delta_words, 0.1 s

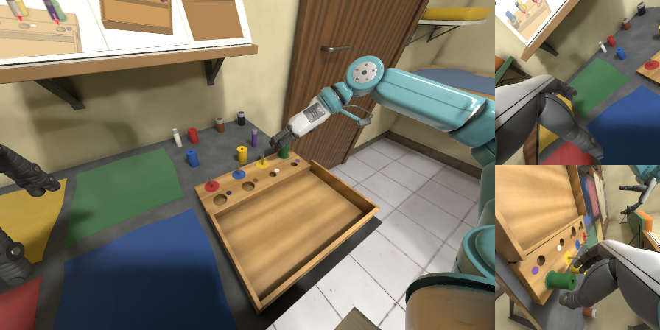R 111 281 411, -32 85 42, -80 -1 -60, 56, tips 15 11 125, 21 83 125, 4 82 126. L -239 171 100, 0 100 0, 53 0 -85, 96, tips 15 12 123, 21 -106 124, 4 -106 125. Base. Head -32 42. Camera 359, 0 67 74, 100 0 0

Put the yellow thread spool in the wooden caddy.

R left 11 up 24 near 1 tipaway 0 open 1t500500500i500500500m500500500 B500500500 E499500
